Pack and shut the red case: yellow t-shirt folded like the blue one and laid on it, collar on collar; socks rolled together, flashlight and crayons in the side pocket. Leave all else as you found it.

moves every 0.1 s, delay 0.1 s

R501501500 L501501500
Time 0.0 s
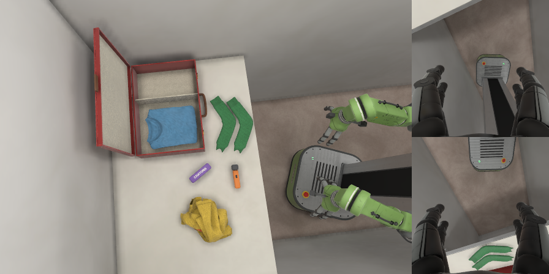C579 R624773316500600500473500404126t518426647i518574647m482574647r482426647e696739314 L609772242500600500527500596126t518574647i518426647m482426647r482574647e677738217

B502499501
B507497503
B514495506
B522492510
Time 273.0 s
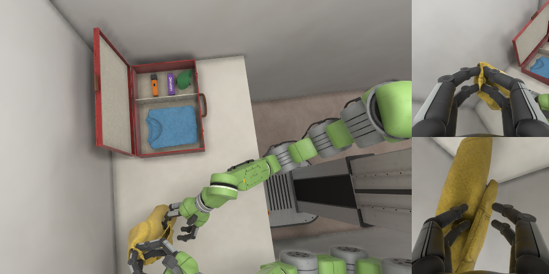C579 R470725220440562449576524439041t519471646i518529647m482529646r482471646e564734277 L458659214418550527552548570000t519509645i518494643m482492644r482507644e557690196

hold
hold
hold
hold
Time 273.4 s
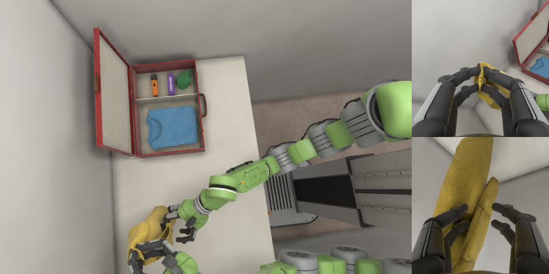C579 R469725219440562449576524439041t519471646i518529647m482529646r482471646e563734276 L458659214418550527552548570000t519509645i518494643m482492644r482507644e557690196

hold
hold
hold
hold
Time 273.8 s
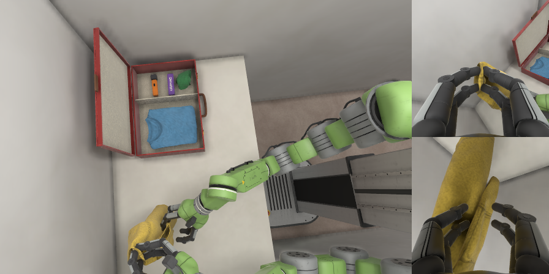C579 R469725219440562449576524439041t519471646i518529647m482529646r482471646e563734276 L458659214418550527552548570000t519509645i518494643m482492644r482507644e557690196

hold
hold
hold
hold
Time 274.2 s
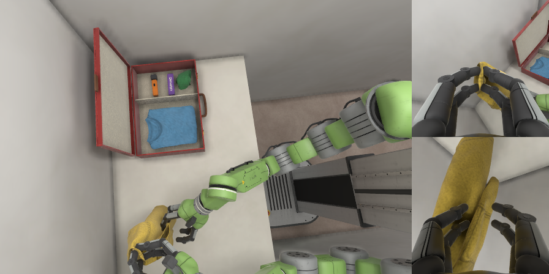C579 R469725219440562449576524439041t519471646i518529647m482529646r482471646e563734276 L458659214418550527552548570000t519509645i518494643m482492644r482507644e557690196

Ri500499500
R501501500t500502500i500497500m500497500r500503500
R501501499t500508498i500488497m500488497r500512497
R501501498t500504500i500496500m500496500r500504500
R501500497t500504499i500494499m500494499r500505499
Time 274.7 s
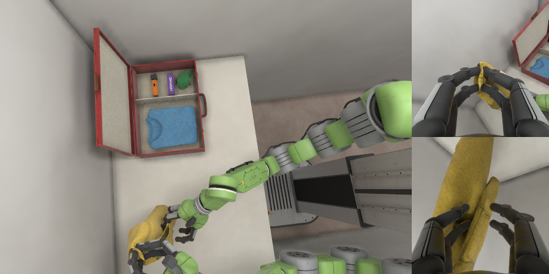C579 R469725219440562449576524439031t519476646i518523645m482523645r482477645e563734276 L458659214418550527552548570000t519509645i518494643m482492644r482507644e557690196

R501500497t500510497i500486496m500487496r500513496
R500501498t500503501i500497501m500497501r500502501
R500501499t500501502r500500502
R501500498t500499501i500500501m500500501r500500501
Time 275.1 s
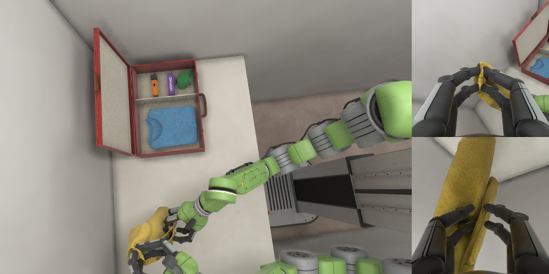C579 R469725218440562449576524439017t519482645i518515645m482516645r482484644e563734275 L458659214418550527552548570000t519509645i518494643m482492644r482507644e557690196

R501500498t500510497i500486495m500486495r500514496
R501500498t500501500i500500501m500500501r500499500
Rt500507498i500491497m500491497r500508497
Rt500497502i500508503m500507503r500493503
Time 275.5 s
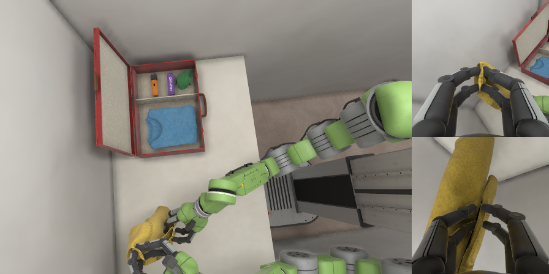C579 R469725217440562449576524439010t519485645i518511645m482512644r482488644e563733275 L458659214418550527552548570000t519509645i518494643m482492644r482507644e557690196

Rt500499502i500503502m500502502r500498503
R501501500t500499501i500501501m500501501r500498501
Rt500508497i500487496m500487496r500512496
Rt500501500i500501500m500501500r500500501
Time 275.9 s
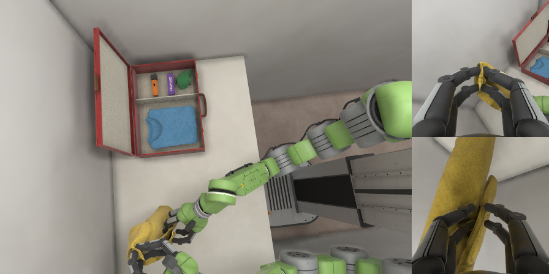C579 R469725216440562449576524439012t519485646i518513646m482513646r482486646e563733275 L458659214418550527552548570000t519509645i518494643m482492644r482507644e557690196

Rt500500501i500502502m500502502r500499502
Rt500499501i500501501m500501501r500499501
R501500500t500507497i500489496m500489496r500510495
Rt500503500i500499500m500498500r500502500
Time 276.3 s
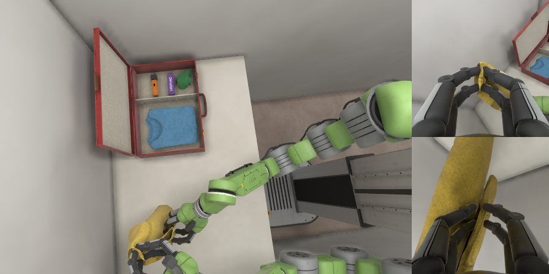C579 R469725216440562449576524439007t519487646i518510646m482511646r482488646e563733275 L458659214418550527552548570000t519509645i518494643m482492644r482507644e557690196

Rt500505498i500493497m500492497r500509497
R501501500t500497502i500505503m500504502r500496502
Rt500501500i500497500m500496499r500503499
Rt500508497i500488495m500486494r500513494
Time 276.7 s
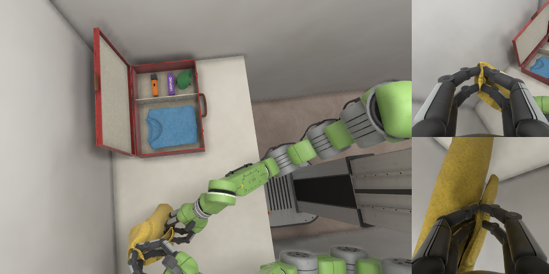C579 R468725216440562449576524439000t519490645i518507645m482509646r482491646e563733275 L458659214418550527552548570000t519509645i518494643m482492644r482507644e557690196

R501500499t500503501i500498501m500497501r500503501
Ri500499501m500502501r500498501
Rt500502501i500498502
Rt500505500i500496500r500498500
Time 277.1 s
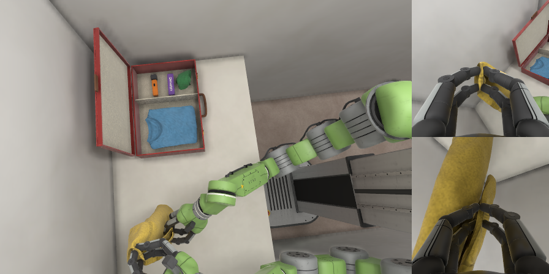C579 R468725216440562449576524439000t519492647i518506647m482508647r482491647e562733274 L458659214418550527552548570000t519509645i518494643m482492644r482507644e557690196

Rt500506500i500494500m500501500
Rt500506499
Rt500506497i500492496m500495498r500505498
Rt500515492i500479488m500482492r500518492
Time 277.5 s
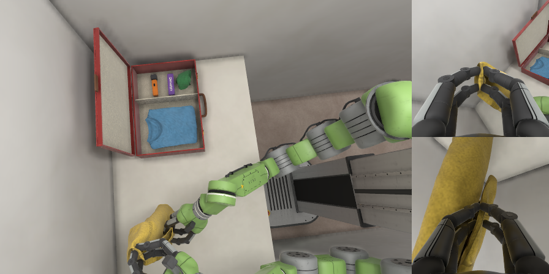C579 R468725216440562449576524439000t519494648i518506649m482509646r482489647e562733274 L458659214418550527552548570000t519509645i518494643m482492644r482507644e557690196

Rt500522487i500468479m500472484r500528484
Rt500525485i500465476m500470481r500531482
Ri500465477r500530482
Rm500470482
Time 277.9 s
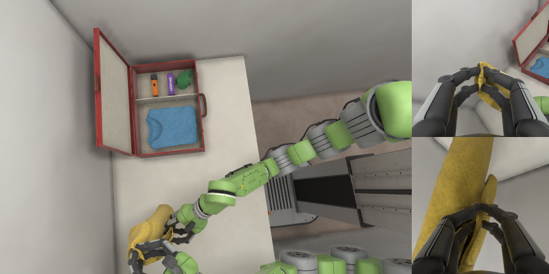C579 R468725216440562449576524439000t519495647i518505647m482507645r482492645e562733274 L458659214418550527552548570000t519509645i518494643m482492644r482507644e557690196

hold
hold
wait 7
R501500502501500500500 L502500500500499500500
R499499507503499501500 L500499497505496499500
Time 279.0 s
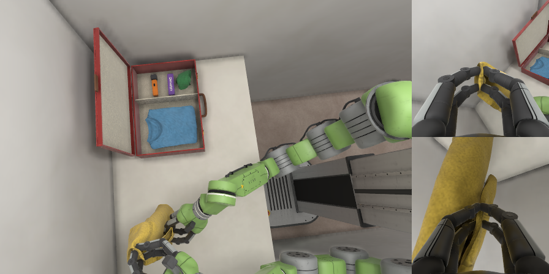C579 R468725216440562449576524439000t519495647i518505647m482507646r482492645e562733274 L458659214418550527552548570000t519509645i518494643m482492644r482507644e557690196

R497497512505498502500 L499499494510492498500
R495495515506498503500 L498499492512490498500
R495494516506499503500 L498499492513490498500
R495494516506499503500e495497500 L498500492513490499500e500499498
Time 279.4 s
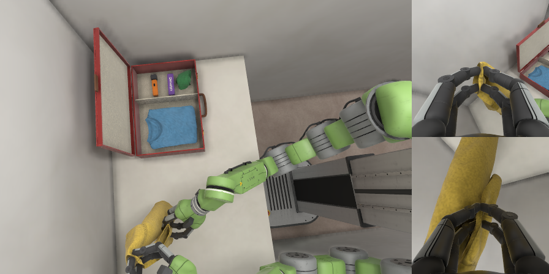C579 R466723221439563452576531443000t519495647i518505647m482507646r482492645e561732275 L457659211416549524545537582000t519509645i518494643m482492644r482507644e557690196

R495494515506499503500 L498500492513489499500
R495494515506498502500 L499501492513489498500
R495493514506498502500 L499500492513490498500
R495493514506499503500 L498501492512490499500
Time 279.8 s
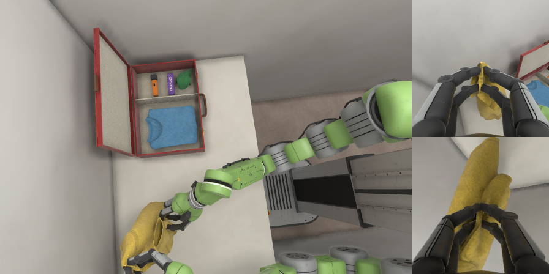C579 R464721227438565456576538448000t519495647i518505647m482507646r482492645e559731276 L456659207414547520532518593000t519509645i518494643m482492644r482507644e557691195

R495492514506499503500 L498502492512489499500
R495492514506499503500 L499503492512489498500
R495492514507498503500 L499503493513490498500
R495492514507498503500 L499503493513490498500
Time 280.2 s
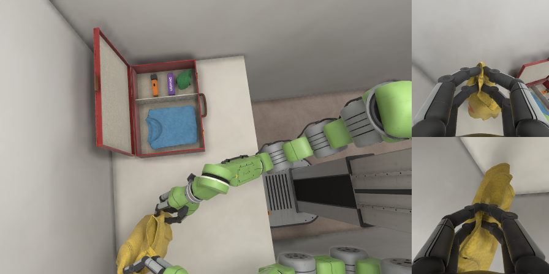C579 R461718233436566461576546453000t519495647i518505647m482507645r482492645e556729277 L454660204412546516518500598000t519509645i518494643m482492644r482507644e557692195

R495491513506499502500 L499503493513490499500
R495491513506499502500 L499503493512489499500
R495490512506499503500 L499505494512489498500
R494490513506499503500 L499505495513490498500
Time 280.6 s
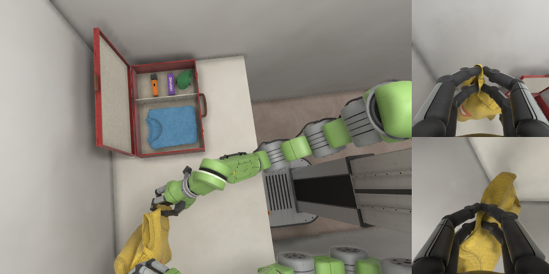C579 R458714239434567465575552459000t519495647i518505647m482507645r482492646e553726277 L453661201411545511503482598000t519509645i518494643m482492644r482507644e557694194

R494490513506498503500 L499505494513490498500
R495490512506498503500 L500505494513490498500
R495490511506499503500 L500505495513490498500
R495489511506499503500 L500506495512489498500
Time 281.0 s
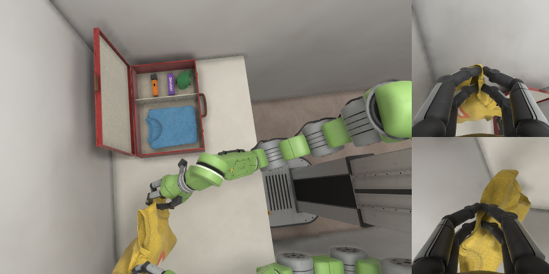C579 R456709244432567469573559466000t519495647i518505647m482507645r482492646e551723278 L452663198412546507488463592000t519509645i518494643m482492644r482507644e556694194

R495489511506499502500 L500506495512489499500
R495489511506498502500 L500507495513490499500
R495489511507498503500 L500507496513490498500
R495488510507498503500 L499507496512490498500
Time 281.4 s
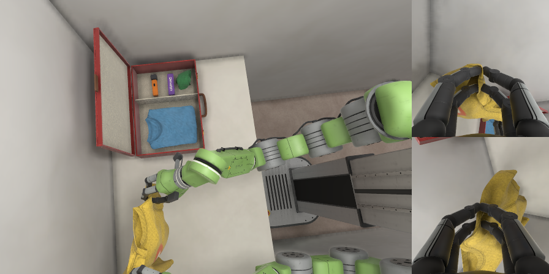C579 R453705248431567474572564473000t519495647i518505647m482506645r482492646e548720278 L451666196412548502474448581000t518509645i518494644m482492644r482507644e556696195

R495488510506499503500 L500507497512490498500
R496488510506499503500 L500508497513490498500
R496488510506499503500 L500508497513489498500
R495487509506499503500 L500508498513489498500
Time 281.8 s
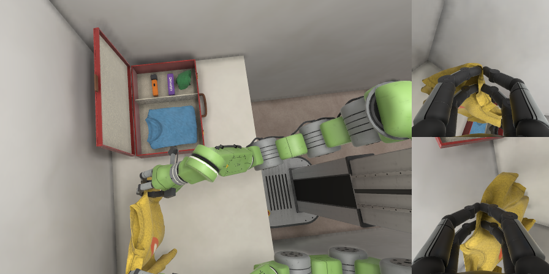C579 R450699253429567479570569481000t519495647i518505647m482506645r482492646e545717279 L450669194414551498461435565000t518509645i518494644m482492644r482507644e555696195

R495487509506498503500 L500508498512490498500
R495488509506498503500 L500509499512490498500
R495487508506499503500 L500509499513490498500
R495487507506499503500 L501509499513490498500
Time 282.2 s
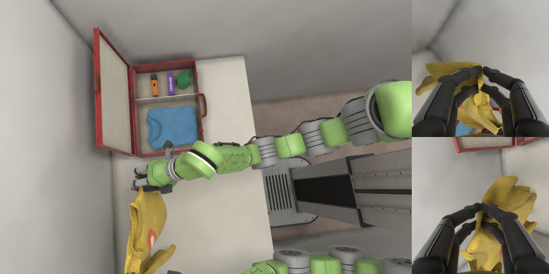C579 R447694256426565483567573489000t519495647i518505647m482506645r482492646e543713279 L450672193416554495450426546000t518509645i518494644m482492644r482507644e554697196

R496487507506499503500 L501509499513489498500
R496486507506498503500 L501510500513489498500
R496486507506498503500 L500510501513490498500
R495486507506499503500 L500509501512490498500
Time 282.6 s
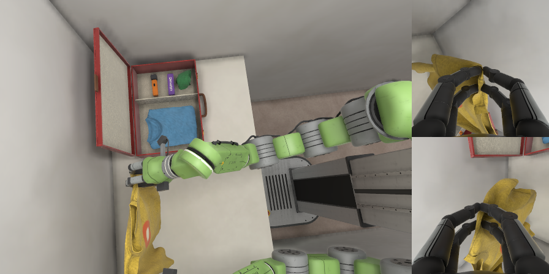C579 R445688259424564486565576497000t519495647i518505647m482506645r482492646e540709279 L449676193418557493443421523000t518509645i518494644m482492644r482507644e554697196

R495486506506499503500 L500509501512490498500
R495486505506498503500 L500510502513489499500
R496487504506498503500 L501510502512490499500
R499491503 L501506502507494499500
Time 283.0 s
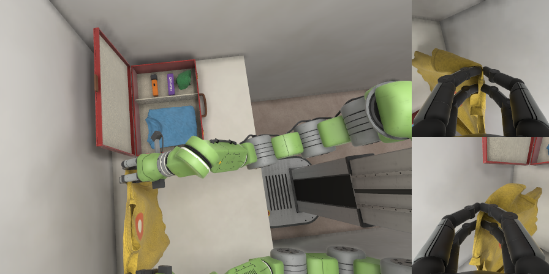C579 R442682262422562490562579505000t519495647i518505647m482506645r482492646e538705279 L449680194421561492439420499000t518509645i518494644m482492644r482507644e553698197

R501497501
hold
L502500500500500500500
hold
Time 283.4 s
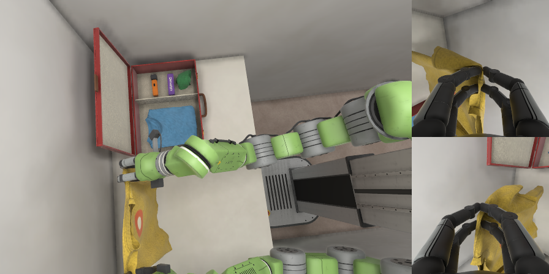C579 R441681262422561491561579507000t519495647i518505647m482506645r482492646e537704278 L449681194422562492439421494000t518509645i518494644m482492644r482507644e553698197

hold
hold
hold
L502501500
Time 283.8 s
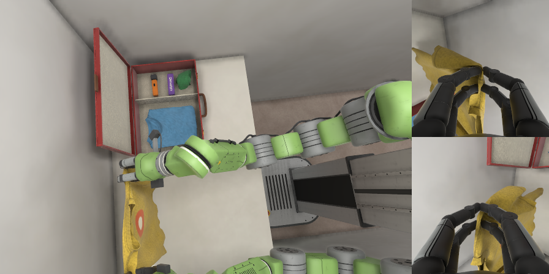C579 R441681262422561491561579507000t519495647i518505647m482506645r482492646e537704278 L449681194422562492439421494000t518509645i518494644m482492644r482507644e553698197

hold
hold
hold
hold
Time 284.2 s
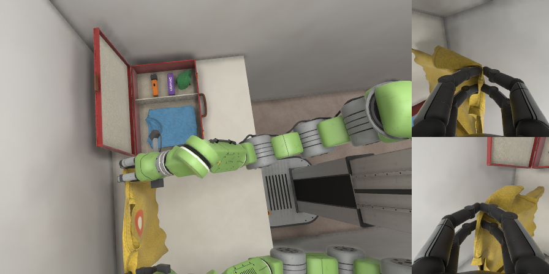C579 R441681262422561491561579507000t519495647i518505647m482506645r482492646e537704278 L449681194422562492439421494000t518509645i518494644m482492644r482507644e553698197

hold
hold
hold
hold
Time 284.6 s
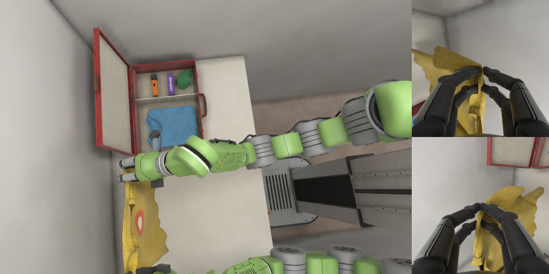C579 R441681262422561491561579507000t519495647i518505647m482506645r482492646e537704278 L449681194422562492439421494000t518509645i518494644m482492644r482507644e553698197

hold
hold
hold
hold
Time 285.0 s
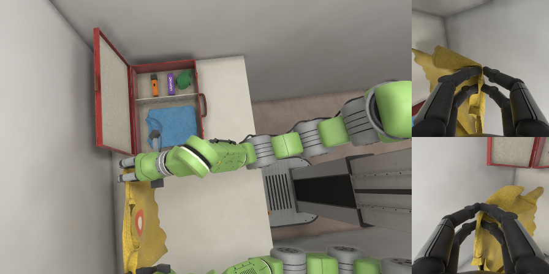C579 R441681262422561491561579507000t519495647i518505647m482506645r482492646e537704278 L449681194422562492439421494000t518509645i518494644m482492644r482507644e553698197

hold
hold
R491508499 L491508499
R480516498 L480516497
R474521498 L474520497
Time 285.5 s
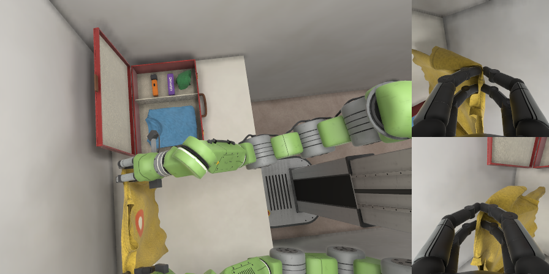C579 R439683262422561491561579507000t519495647i518505647m482506645r482492646e537704278 L446683194422562492439421494000t518509645i518494644m482492644r482507644e552698197

R473521497 L473521497
R474520497 L474520497
R476519498 L477519497
R481518499 L482518497
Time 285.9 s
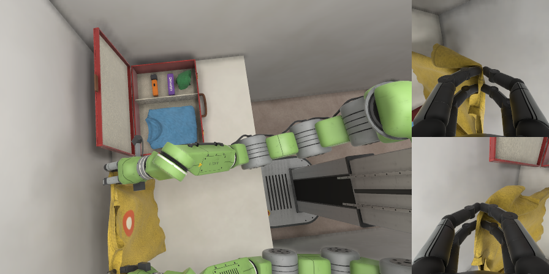C579 R427691261422562491562579507000t519495647i518505647m482506645r482492646e534704278 L434692192422562492438422494000t518509645i518494644m482492644r482507644e547698196

R488518499 L487518498
R498517500500500500500 L497516499501500500500
R507516501501500499500 L507516500501500499500
R515515501 L516515502500500499500
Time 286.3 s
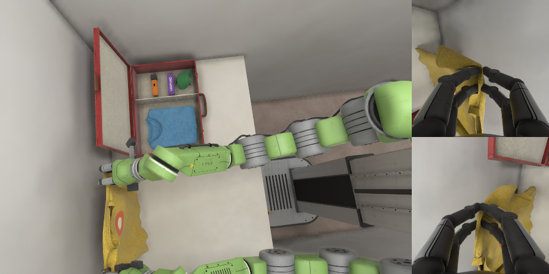C579 R423698260422562491562578507000t519495647i518505647m482506645r482492646e533705279 L430699192422563492438422493000t518509645i518494644m482492644r482507644e545699196

R521514502500500498500 L521514503500500499500
R523515503 L523514502500500498500
R522514503500500498500 L523514502500500498500
R522515502500500498500 L522515502500500498500
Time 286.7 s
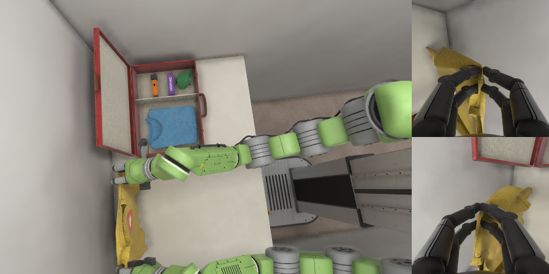C579 R431704261423564491563577507000t519495647i518505647m482506645r482492646e538711279 L438705193424564492436423493000t518509645i518493644m482492644r482507644e551706196

R522514502500500498500 L521515502500500498500
R522516503501500498500 L521515502500500498500
R522516503501500497500 L522516503500500497500
R522517502501500497500 L523517503500500497500
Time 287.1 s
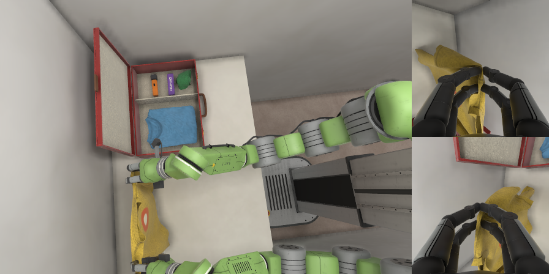C579 R439711262425566492565575508000t519495647i518505647m482506645r482492646e544718280 L447711194425566492434425493000t518509645i518493644m482492644r482507644e558712196

R522518502501499496500 L523518503500501496500
R523519502502498496500 L523519502499501496500
R523519503502499496500 L523519502499501495500
R523520503502499496500 L523520503499502495500
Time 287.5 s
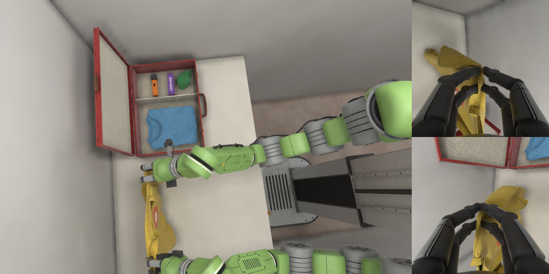C579 R449718263429570492569572510000t519495647i518505647m482506645r482492646e551724281 L456719194429570492431428495000t518509645i518493644m482492644r482507644e565717197

R522519502501498496500 L522519503499502496500
R522520502502498496500 L522520502499501496500
R523520503502499496500 L523519502499501496500
R523520503502499496500 L523520502500501496500
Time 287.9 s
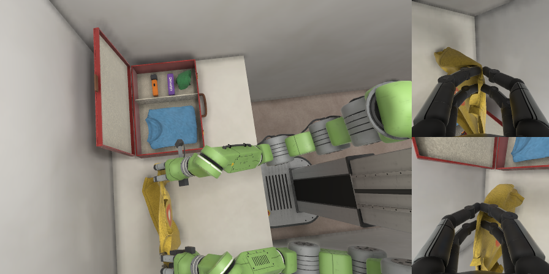C579 R458726264433574492572568513000t519495647i518505647m482506645r482492646e558729283 L465726196433574493426432497000t518509645i518493644m482492644r482507644e572722197

R523520502501498496500 L523521502500502496500
R522520502501498496500 L523520502499502495500
R522520503502499496500e506504502 L523520502499501495500e517503500
R523520503502499496500e514509503 L522519503499501496500
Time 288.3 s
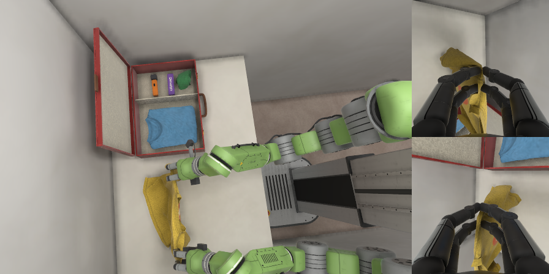C579 R467734265437577492576563516000t519495647i518505647m482506645r482492646e565733284 L475735196437577494422437500000t518509645i518493644m482492644r482507644e580726197

R523520503502499496500e517508504 L522520503499502496500
R523520502502498496500e517507504 L523520503499502496500
R522519502502498496500e516506504 L523520502499501495500
R523520503501499496500e517506504 L523520502499501495500i500525485
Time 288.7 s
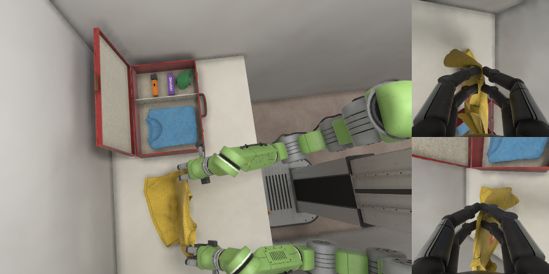C579 R476742266442581493579559520000t519495647i518505647m482506645r482492646e573737286 L484743198441581494419441502000t518509645i518493644m482492644r482507644e588728196

R522520503501499496500e517506504 L522520503499501496500
R522520502502498496500e517506504 L523521503499501496500
R521519502502498496500e516505504 L521519502500501496500
R514512502e510502502 L514512501500501497500
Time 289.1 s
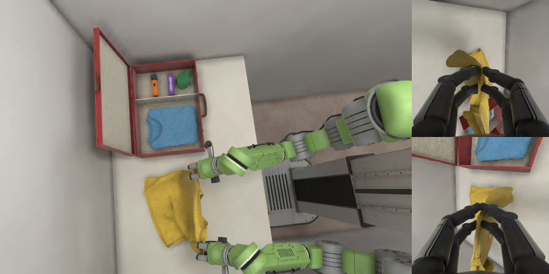C579 R486751267446584494581554523000t519495647i518505647m482506646r482492646e581740288 L493751199446584494416446504000t518509645i518493644m482492644r482506644e596731196

R506505501e502500501
Re498499500
hold
hold
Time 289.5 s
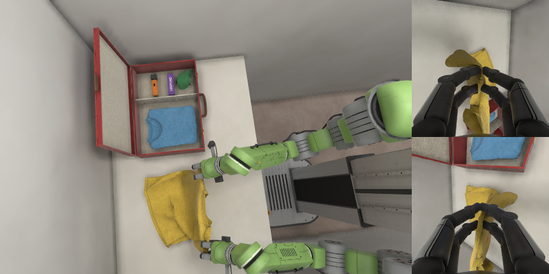C579 R488753268447585494582552523000t519495647i518505647m482506646r482492645e584741288 L495753199448585495415448505000t518509645i518493644m482492644r482506644e599731196

hold
hold
hold
hold
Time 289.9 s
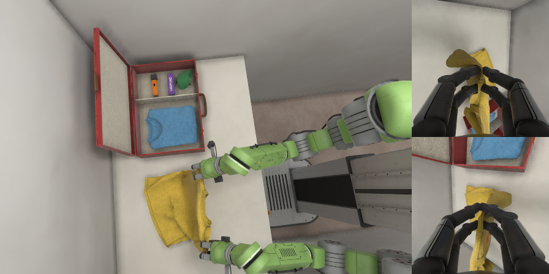C579 R488753268447585494582552523000t519495647i518505647m482505645r482493645e584741288 L495753199448585495415448505000t518509645i518493644m482492644r482506644e599731196

hold
hold
hold
hold
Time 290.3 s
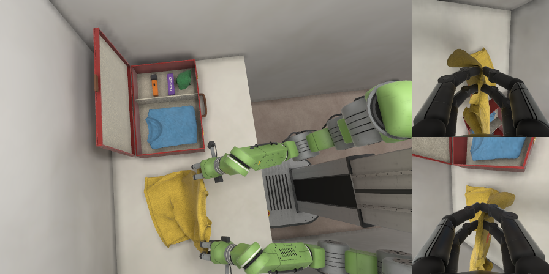C579 R488753268447585494582552523000t519495647i518505647m482505645r482493645e584741288 L495753199448585495415448505000t518509645i518493644m482492644r482506644e599731196

hold
hold
hold
hold
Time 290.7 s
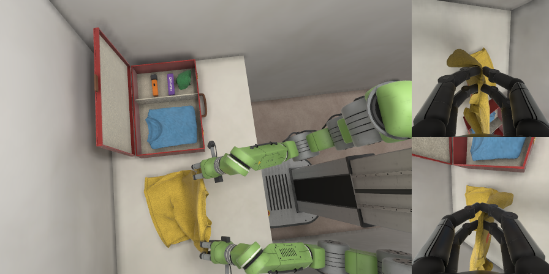C579 R488752268447585494582552523000t519495647i518505647m482505645r482493645e584741288 L495753199448585495415448505000t518509645i518493644m482492644r482506644e599731196

hold
hold
hold
hold
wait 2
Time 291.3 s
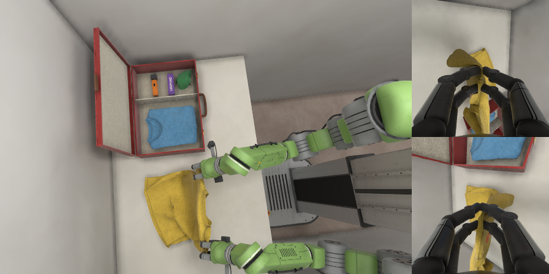C579 R488753268447585494582552523000t519495647i518505647m482505645r482493645e584741288 L495753199448585495415448505000t518509645i518493644m482492644r482506644e599731196

hold
hold
R504505501502497500500 L505503501498503499500
R508510501504493499500 L508506502497506498500
